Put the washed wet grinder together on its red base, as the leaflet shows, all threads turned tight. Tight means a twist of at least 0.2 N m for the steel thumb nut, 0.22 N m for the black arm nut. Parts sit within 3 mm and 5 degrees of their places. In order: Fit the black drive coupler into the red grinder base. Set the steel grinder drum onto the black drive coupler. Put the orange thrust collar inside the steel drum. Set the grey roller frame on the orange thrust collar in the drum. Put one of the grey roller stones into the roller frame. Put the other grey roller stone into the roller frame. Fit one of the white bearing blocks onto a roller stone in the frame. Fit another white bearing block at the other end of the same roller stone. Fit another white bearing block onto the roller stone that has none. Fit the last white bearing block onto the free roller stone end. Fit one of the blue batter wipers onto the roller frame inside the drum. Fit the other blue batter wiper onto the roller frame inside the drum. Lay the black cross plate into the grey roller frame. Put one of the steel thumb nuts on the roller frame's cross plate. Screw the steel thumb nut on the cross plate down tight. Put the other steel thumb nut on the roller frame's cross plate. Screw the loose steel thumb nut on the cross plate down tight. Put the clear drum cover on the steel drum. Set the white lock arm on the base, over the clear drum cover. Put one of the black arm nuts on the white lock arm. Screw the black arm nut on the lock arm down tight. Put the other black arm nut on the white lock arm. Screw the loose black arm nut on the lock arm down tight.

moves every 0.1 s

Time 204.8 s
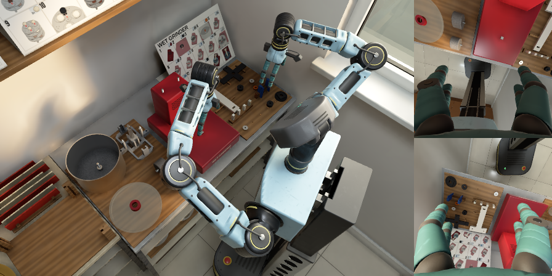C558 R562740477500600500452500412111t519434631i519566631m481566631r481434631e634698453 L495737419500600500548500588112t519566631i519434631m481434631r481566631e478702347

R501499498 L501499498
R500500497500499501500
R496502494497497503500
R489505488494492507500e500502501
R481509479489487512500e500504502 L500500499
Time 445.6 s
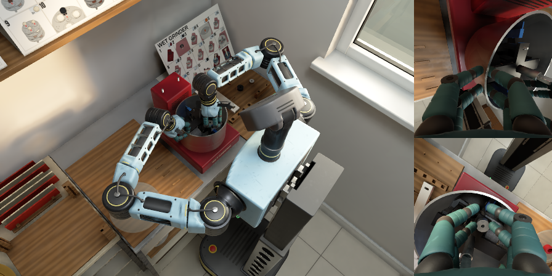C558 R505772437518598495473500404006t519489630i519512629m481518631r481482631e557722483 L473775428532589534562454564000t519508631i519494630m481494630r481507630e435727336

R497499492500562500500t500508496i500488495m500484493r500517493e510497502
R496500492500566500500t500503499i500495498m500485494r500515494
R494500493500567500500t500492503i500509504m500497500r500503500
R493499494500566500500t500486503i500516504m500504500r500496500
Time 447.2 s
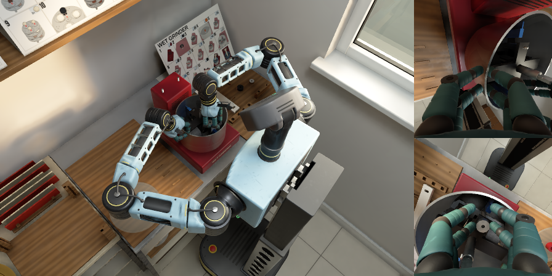C558 R505772438519598497482500402021t519481631i519519631m481519631r481480631e558722483 L473775428532589534562454564000t519508631i519494630m481494630r481507630e435726336

R501499501500482500500t500505500i500495500m500495500r500505500
R500499498500506500500t500502500i500496499m500495499r500504499
R499500495500532500500t500507497i500488495m500486495r500514495
R498500492500551500500t500512494i500480490m500477489r500523489
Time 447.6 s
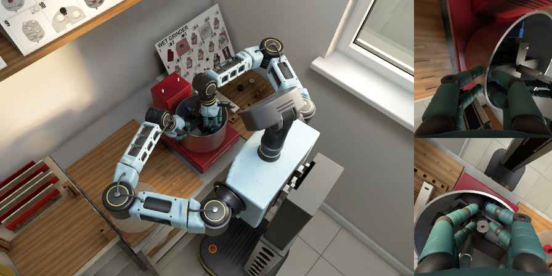C558 R505772437518598495473500404006t519487629i519510629m481518631r481482631e557722483 L473775428532589534562454564000t519508631i519494630m481494630r481507630e435726336

R497500491500562500500m500477489e511499503
R496499492500566500500t500505497i500491495m500479490r500521491e513497503
R494499493500567500500t500501500i500499500m500484493r500516494e516495504
R494499495500566500500t500497502i500503502m500489496r500511497
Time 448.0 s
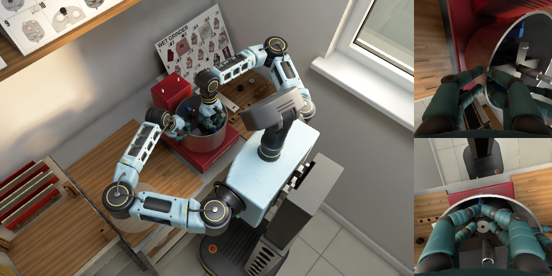C558 R503772435511598485419500442000t519491627i519504626m481517631r481482631e561722484 L473775428532589534562454564000t519508631i519494630m481494630r481507630e435726336

R494499496500557500500t500494502i500507503m500492497r500507498
R495499497499542500500t500491502i500513504m500499499r500500499
R498499498499518501500t500489502i500516504m500504500r500496500
R502499499500494501500m500505500r500495500
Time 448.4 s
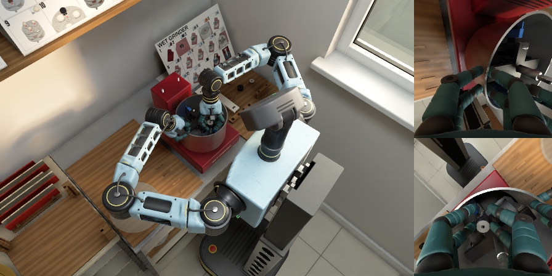C558 R501772434502598481400500491020t519480630i519517630m481520631r481480631e565721485 L473775428532589534562454564000t519508631i519494630m481494630r481507630e435726336

R505499500500468500500t500495501i500508501
R507500501500449500500e489500498
R508500503500438500500
R507500504500434500500
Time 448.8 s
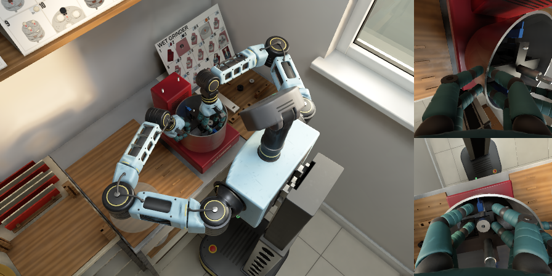C558 R503772435511598485421499438029t519477631i519523631m481523631r481477631e562722485 L473775428532589534562454564000t519508631i519494630m481494630r481507630e435726336

R506499505501433500500
R505499506501434500500t500504500i500495500m500495500r500505500
R504499505501444500500e489500497
R503500504500458499500t500505500m500495500r500505500e491499497
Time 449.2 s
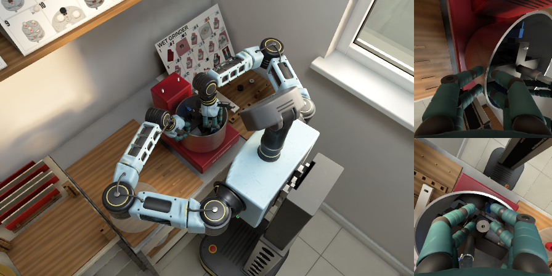C558 R505772438518598496483500402022t519481631i519519631m481520631r481480631e558723483 L473775428532589534562454564000t519508631i519494630m481494630r481507630e435726336

R501500501501482499500t500504500i500495500m500495500r500505500e496497499
R500500498500506500500t500501500i500499500m500498500r500502500
R499499494500532500500t500504498i500492497m500491497r500509497
R498499492500551500500t500510496i500483493m500481492r500519492
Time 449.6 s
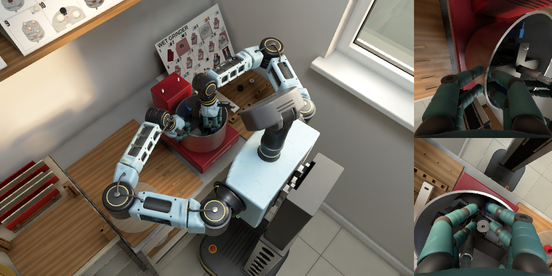C558 R505772437518598495473500404012t519485630i519514630m481518631r481482631e557722483 L473775428532589534562454564000t519508631i519494630m481494630r481507630e435726336

R497499492500562500500t500516493i500475487m500472486r500528486
R496499492500567500500t500513494m500472486r500528486e515498504
R494499493500568500500t500506496i500490494m500474487r500526487e516496504
R494499494500566500500t500503498i500495497m500478490r500522490e515495503
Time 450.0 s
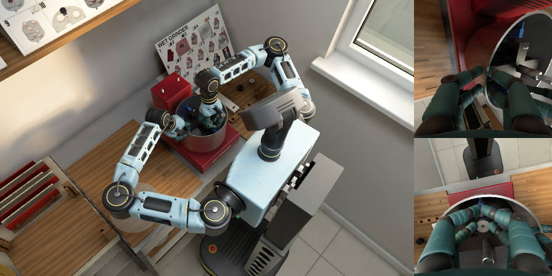C558 R503772435511598485418500442000t519492627i519503625m481517631r481483631e561722484 L473775428532589534562454564000t519508631i519494630m481494630r481507630e435726336

R494500496500556500500t500498500i500501500m500484493r500516493
R495500497500542500500t500491503i500512504m500496498r500504498
R498499498500518500500t500486504i500520505m500504500r500496500
R502499499500494501500t500487503i500518505m500505500r500495500
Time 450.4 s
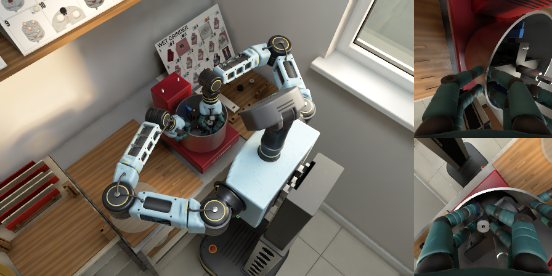C558 R501772434502598481400501491019t519481630i519516629m481520631r481480631e564721485 L473775428532589534562454564000t519508631i519494630m481494630r481507630e435726336

R505499500500468501500t500493502m500505501r500495501
R507500501500449500500
R508500503500438500500m500501500r500499500e486501497
R507500504500434499500t500501500i500500501
